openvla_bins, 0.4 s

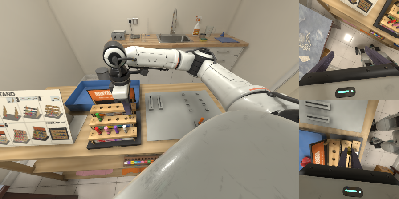R -99 53 473, 1 71 70, 8 70 -71, 15. L -450 192 146, 0 71 71, 80 -43 43, 128. Base. Head -37 45. Camera 562, 0 -71 -71

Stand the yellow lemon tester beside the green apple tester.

60 125 127 128 128 127 0 128 128 128 128 128 128 255 128 128 128 128 128
